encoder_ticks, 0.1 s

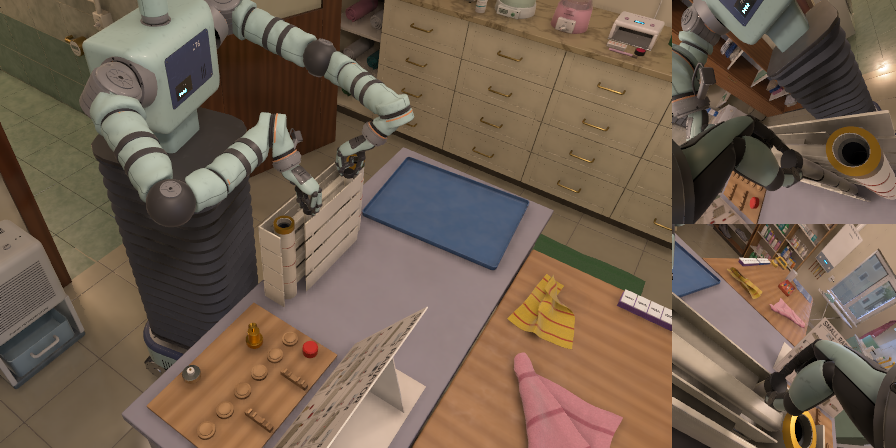R joints 61 49 -62 120 81 -123 138, 451 -152 1097, 0 0 -100, 94 -35 0, 12, tips 13 21 104, 12 56 105, 6 37 53. L joints 79 13 -56 37 150 -128 -62, 491 14 1098, 0 -1 -100, 84 54 0, 12, tips 12 -22 104, 13 -56 106, 6 -38 53. Torso joints 407. Base. Camera 821 -1034 1968, -23 68 -69, 93 36 4
2737,2606,1338,3413,2970,645,3621,12,13,21,104,12,56,105,6,37,53,2942,2196,1412,2473,3754,587,1345,12,12,-22,104,13,-56,106,6,-38,53,407,0,0,2048

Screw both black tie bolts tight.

2742,2603,1335,3410,2980,637,3631,0,14,31,102,14,46,102,6,37,53,2944,2194,1410,2470,3754,584,1347,0,13,-33,102,14,-43,102,6,-37,54,407,0,0,2048
